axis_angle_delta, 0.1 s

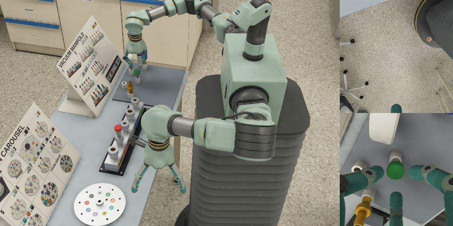R 453 -477 958, 0 0 -100, -99 14 0, 37, tips 0 -27 147, 23 13 147, -23 13 147. L 326 358 1162, 0 0 -100, 0 -100 0, 142, tips 0 82 147, 71 -41 147, -71 -41 147. Base. Camera 298 1178 2190, 0 -73 -68, -100 -1 1

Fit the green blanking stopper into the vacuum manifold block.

right position: 0.1 0.1 -0.3; gripper: 3.7; thumb: 0.0 0.0 0.0; index: 0.0 0.0 0.0; middle: 0.0 0.0 0.0
left position: 0.0 0.0 0.0
base: 0.0 0.0 0.0
